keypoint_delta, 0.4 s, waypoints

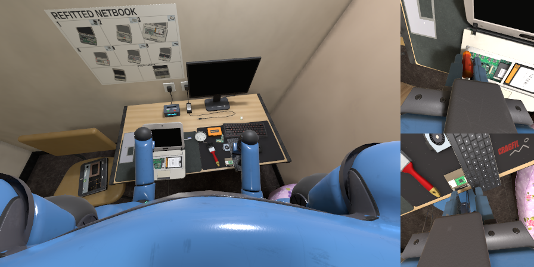R 216 755 279, 0 100 0, 99 0 -10, 30. L -322 759 300, -27 96 -2, 96 27 6, 20. Base. Head -5 60. Camera 1614, 0 87 50, 100 0 0

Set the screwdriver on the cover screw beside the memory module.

R500500500 L473498498514499500551515503 B500500500
